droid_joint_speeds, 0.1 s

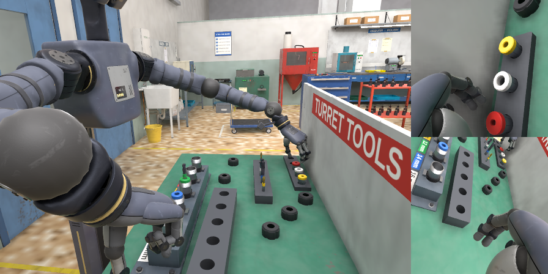R joints 54 70 -42 56 110 -97 -90, 477 -549 230, 0 0 -100, 26 96 0, 53, tips 15 13 125, 23 81 125, 6 81 126, -10 41 66, -21 39 59. L joints 65 37 -79 54 82 -36 -32, 715 305 72, 17 19 -97, -77 64 0, 51, tips 15 -14 124, 24 -80 125, 6 -79 125, -10 -40 66, -21 -39 60. Torso joints 812. Base. Camera 646 -811 494, -27 92 -29, 96 27 -4

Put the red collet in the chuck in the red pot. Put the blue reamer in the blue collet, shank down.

[-0.08, 0.03, 0.01, 0.15, 0.05, 0.08, 0.09, 0.46, 0.000, 0.027, 0.000, 0.000, -0.018, 0.000, 0.000, -0.031, 0.000, 0.000, 0.000, 0.000, 0.000, 0.000, 0.000, 0.00, 0.00, 0.00, 0.00, 0.00, 0.00, 0.00, 0.47, 0.000, 0.000, 0.000, 0.000, 0.000, 0.000, 0.000, 0.000, 0.000, 0.000, 0.000, 0.000, 0.000, 0.000, 0.000, 0.000, 0.000, 0.000, 0.00]
